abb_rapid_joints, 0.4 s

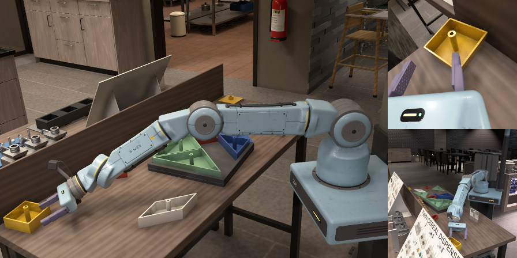R joints 7 80 8 41 111 19 44, 936 -5 843, 91 22 -36, 24 -97 0, 72. Torso joints 505. Base. Camera 615 1082 1530, -10 -91 -41, -99 13 -4
MoveAbsJ [6.5,80.4,8.1,41.2,110.9,18.8,43.9], vmax, fine, tool0;
g_MoveTo 72.0;
Set_torso [504.9];
Set_base [0.0,0.0,0.0];

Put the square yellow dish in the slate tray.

MoveAbsJ [6.1,75.3,3.9,53.1,125.4,25.6,28.7], vmax, fine, tool0;
Set_base [0.0,-0.2,0.0];
